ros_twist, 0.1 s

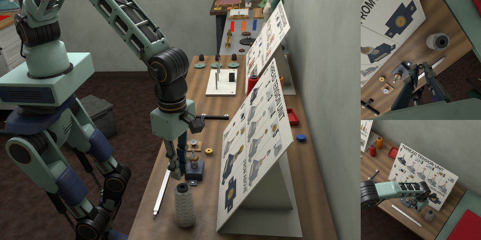R 526 -295 94, -1 1 -100, -41 -91 0, 17. Base. Camera 723 -957 654, -23 83 -52, 97 21 -8

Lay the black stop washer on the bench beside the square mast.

twist: {linear: {x: -0.002, y: -0.015, z: -0.173}, angular: {x: 0.00, y: 0.00, z: 0.00}}
gripper: {position: 0.010}
cmd_vel: {linear: {x: 0.000, y: 0.000}, angular: {z: 0.00}}
